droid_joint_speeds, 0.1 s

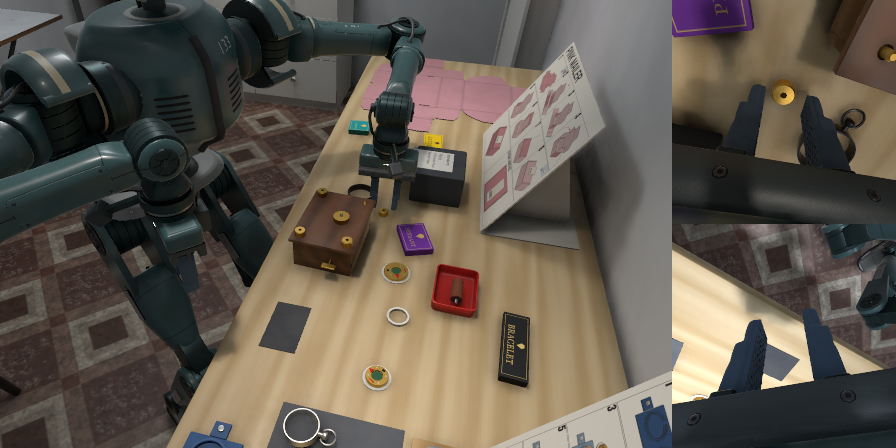R joints 91 62 -81 134 -83 97 2, 321 -215 133, 0 0 -100, -94 33 0, 31. L joints 78 61 -88 124 -99 86 1, 366 232 34, 0 -1 -100, -88 -47 1, 31. Torso joints 324. Base. Camera 804 -472 646, -48 60 -63, 77 64 2

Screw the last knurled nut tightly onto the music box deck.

[0.00, 0.00, 0.00, 0.00, 0.00, 0.00, 0.00, 0.72, -0.13, -0.02, -0.06, -0.04, -0.15, -0.11, 0.00, 0.72, 0.000, 0.000, 0.000, 0.00]
